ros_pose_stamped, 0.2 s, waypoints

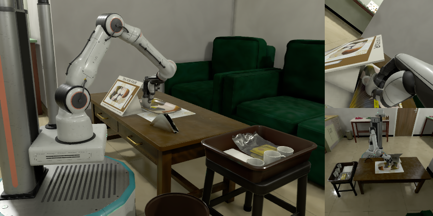R 423 488 64, -10 28 -96, -33 90 29, 5, tips 21 49 177, 34 75 178, 9 76 178, -15 61 80, -31 59 72. Base. Camera 272 -1232 490, 13 95 -27, 99 -13 1
pose: {position: {x: 0.4231, y: 0.4882, z: 0.0638}, orientation: {x: 0.172, y: -0.974, z: -0.147, w: 0.023}}
gripper: {position: 0.0051}
thumb: {thumb_x: 0.0212, thumb_y: 0.0490, thumb_z: 0.1765}
index: {index_x: 0.0340, index_y: 0.0750, index_z: 0.1782}
middle: {middle_x: 0.0094, middle_y: 0.0758, middle_z: 0.1780}
ring: {ring_x: -0.0146, ring_y: 0.0610, ring_z: 0.0797}
little: {little_x: -0.0313, little_y: 0.0593, little_z: 0.0722}
base: {forward: 0.0000, left: 0.0000, turn_left: 0.000}

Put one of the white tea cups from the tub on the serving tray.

pose: {position: {x: 0.4230, y: 0.4881, z: 0.0623}, orientation: {x: 0.172, y: -0.974, z: -0.146, w: 0.023}}
gripper: {position: 0.0077}
thumb: {thumb_x: 0.0212, thumb_y: 0.0482, thumb_z: 0.1765}
index: {index_x: 0.0340, index_y: 0.0775, index_z: 0.1780}
middle: {middle_x: 0.0094, middle_y: 0.0784, middle_z: 0.1780}
ring: {ring_x: -0.0150, ring_y: 0.0614, ring_z: 0.0793}
little: {little_x: -0.0304, little_y: 0.0588, little_z: 0.0727}
base: {forward: 0.0000, left: 0.0007, turn_left: 0.000}
